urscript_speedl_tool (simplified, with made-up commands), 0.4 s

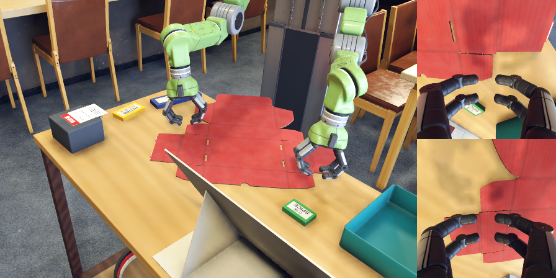R -43 628 1019, 13 98 -15, 99 -14 -5, 27, tips 19 -22 130, 18 21 130, -18 21 130, -18 -20 130. L 302 633 793, -15 98 -15, 99 14 -9, 26, tips 19 21 131, 18 -21 130, -18 -21 130, -18 21 131. Base. Camera 672, 2 56 83, 100 -4 0

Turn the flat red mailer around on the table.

right: speedl(in_tool([0.003, -0.002, 0.022, 0.00, 0.00, 0.00]), a=5)
right: rq_move(202)
right: set_thumb([0.000, -0.004, 0.005])
right: set_index([0.000, 0.010, 0.005])
right: set_middle([0.000, 0.010, 0.005])
right: set_ring([0.000, -0.010, 0.003])
left: speedl(in_tool([0.002, 0.003, 0.015, 0.00, 0.00, 0.00]), a=5)
left: rq_move(202)
left: set_thumb([0.000, 0.000, 0.000])
left: set_index([0.000, 0.000, 0.000])
left: set_middle([0.000, 0.000, 0.000])
left: set_ring([0.000, 0.000, 0.000])
set_base([0.000, 0.000, 0.000])
